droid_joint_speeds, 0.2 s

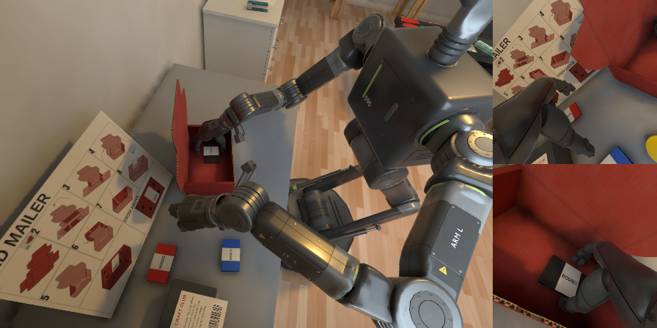R joints 32 15 -35 99 5 -83 39, 531 -113 778, 2 0 -100, 100 -6 2, 69, tips 15 4 124, 24 88 126, 7 88 126, -10 40 66, -22 39 59. L joints 80 48 -78 93 68 -57 22, 575 199 903, 0 0 -100, -90 44 0, 96, tips 15 12 123, 23 -106 124, 6 -107 125, -10 -40 66, -22 -39 60. Torso joints 267. Base. Camera 554 431 1503, -17 -54 -83, -98 15 10

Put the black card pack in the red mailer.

[0.07, 0.00, 0.03, 0.09, 0.04, -0.15, -0.03, 0.29, 0.000, 0.000, 0.000, 0.000, 0.000, 0.000, 0.000, 0.000, 0.000, 0.000, 0.000, 0.000, 0.000, 0.000, 0.000, 0.01, -0.06, 0.02, -0.21, 0.09, 0.03, -0.16, 0.00, 0.000, 0.000, 0.000, 0.000, 0.000, 0.000, 0.000, 0.000, 0.000, 0.000, 0.000, 0.000, 0.000, 0.000, 0.000, 0.000, 0.000, 0.000, 0.00]
